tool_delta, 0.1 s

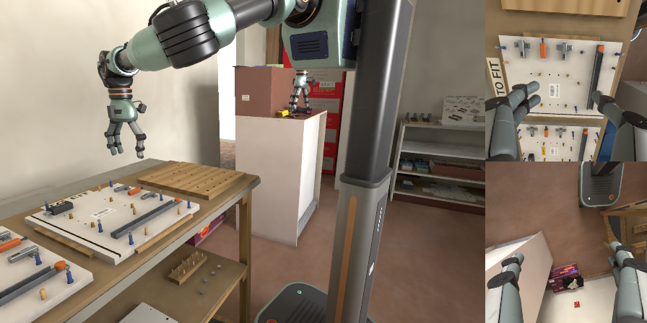R 296 113 1388, 0 100 0, -65 0 -76, 126, tips 0 -75 146, 12 74 147, -12 74 147. L -332 190 738, 0 100 0, 88 0 -47, 79, tips 0 49 145, 12 -48 147, -12 -47 147. Base. Camera 393, 0 29 96, 100 0 0

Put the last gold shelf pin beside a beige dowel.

done
